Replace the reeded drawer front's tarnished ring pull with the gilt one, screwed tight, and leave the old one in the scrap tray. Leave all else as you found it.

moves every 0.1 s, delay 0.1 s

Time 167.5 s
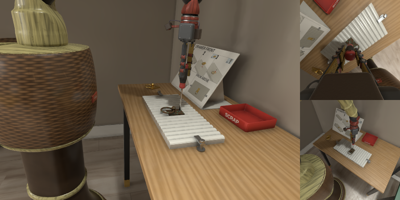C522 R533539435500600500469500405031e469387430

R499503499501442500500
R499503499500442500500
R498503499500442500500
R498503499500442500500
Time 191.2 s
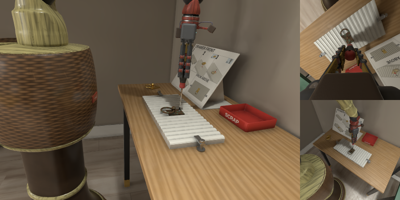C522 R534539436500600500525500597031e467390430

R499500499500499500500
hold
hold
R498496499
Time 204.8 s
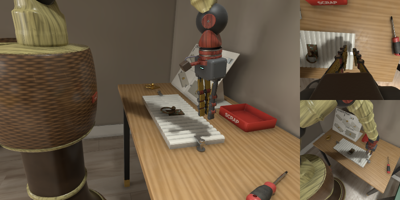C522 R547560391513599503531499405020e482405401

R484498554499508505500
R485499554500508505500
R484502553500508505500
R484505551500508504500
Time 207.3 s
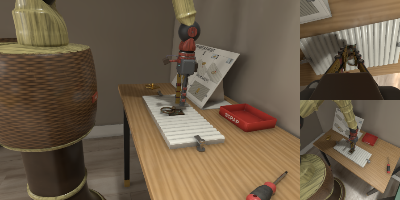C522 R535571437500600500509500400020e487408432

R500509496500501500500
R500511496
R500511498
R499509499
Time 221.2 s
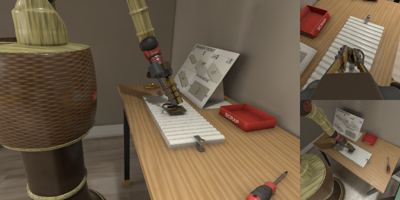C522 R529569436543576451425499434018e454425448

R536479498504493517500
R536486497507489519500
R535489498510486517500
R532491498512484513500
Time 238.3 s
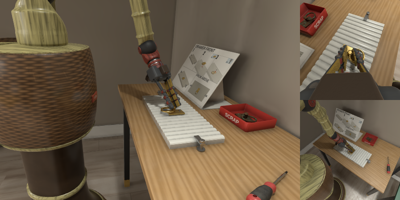C522 R526574436543575450424500435018e462425453

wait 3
R499500499
R499498499
R499496499
R499493499
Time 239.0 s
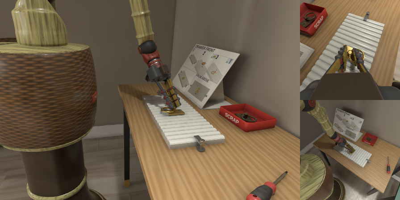C522 R526574435543575450424500434018e462425453

R499491499500500500500
R499492499
hold
hold
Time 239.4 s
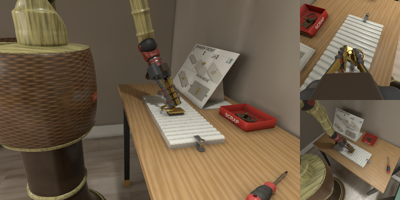C522 R526572435543576450425500434018e461423452

hold
hold
hold
R499498499501500499500
R498498499503501498500
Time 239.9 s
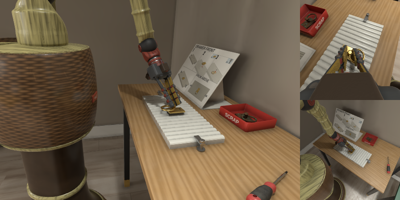C522 R526572436543576450425500434018e461423452

R498498499504501497500
R498498499505501497500
R499499498504501497500
R499500498503501497500
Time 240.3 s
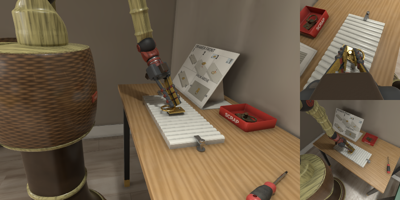C522 R526572436545577454424506435018e459423450

R499502499
R498503499
hold
R497501498
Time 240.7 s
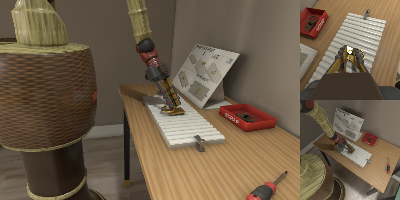C522 R526573435546576455423509436018e458424449

R498500498500500502500
R499501499500500504500
R500501500500500505500
R500501499499500505500
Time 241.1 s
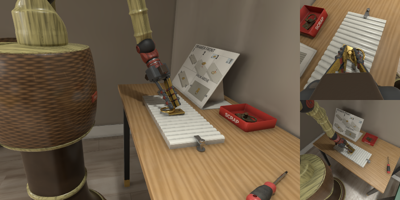C522 R526574435544578455423507436018e459424450

R500501499499500503500
R500501499
hold
hold
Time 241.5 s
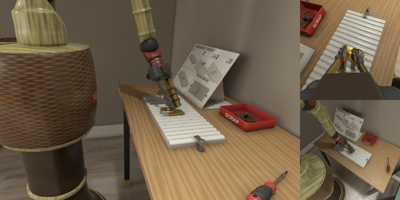C522 R526574435540579454423503436018e462423451

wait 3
R499500499
R499499500499501500500
hold
R499498501
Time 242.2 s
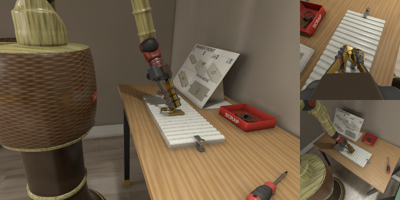C522 R526574435540579454422502437018e462423451

R498498501501500500500
R498498501502500500500
R499499499503500501500
R499499499505500501500
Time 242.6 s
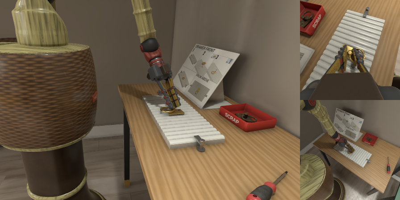C522 R526574436540579454422503438018e462423451

R499499498505500501500
R499499498505500501500
R499500498504500501500
R499500498
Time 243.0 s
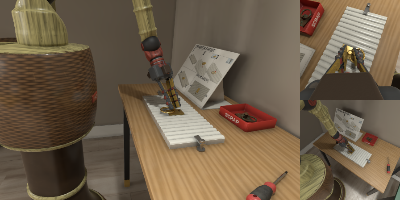C522 R526575435538583460422506438018e462421448

R499500499501500500500
hold
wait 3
R499498499500500500500
hold
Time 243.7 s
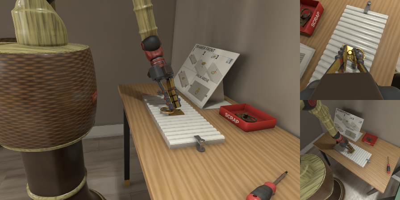C522 R526575435538584461422506438018e462421447

hold
hold
R499499499500500500513
hold
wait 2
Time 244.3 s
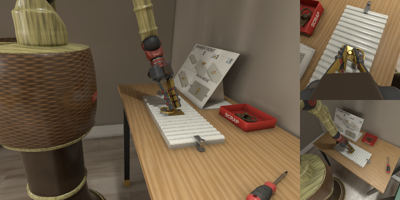C522 R526575435538584461422506438018e462421447

R499498499
hold
hold
hold
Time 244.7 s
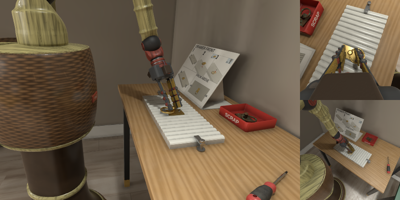C522 R526575435538584461422506438031e462421447

R498495500500500500524
R497490501
R496480499
R496471494
R500467481499499502500
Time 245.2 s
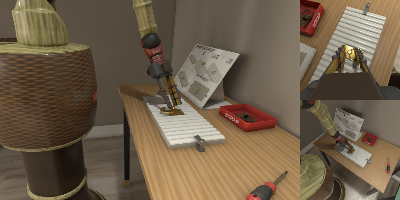C522 R525571435538584461422506438031e460417446

R504470467497498505500
R510476457494496510500
R512484452492494514500
R514489450492491518500
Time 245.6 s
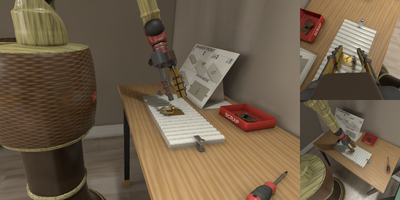C522 R527558423533585459424498435055e459406439

R513492449494489521500
R513493449497487522500
R512495449501486521500
R512496452505486518500
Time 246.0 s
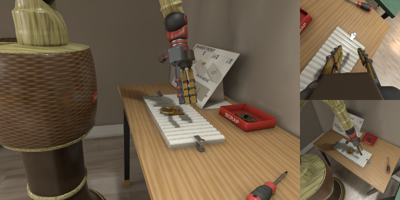C522 R533555401514589456441472424055e473402428

R512497454508485516500
R512498456510483514500
R512499458511482511500
R512500460513481508500
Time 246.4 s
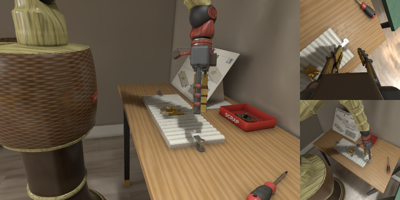C522 R539555381499595468467470410055e482402412

R512500460514480505500
R513500461514480501500
R513501461513479498500
R512502462512478496500
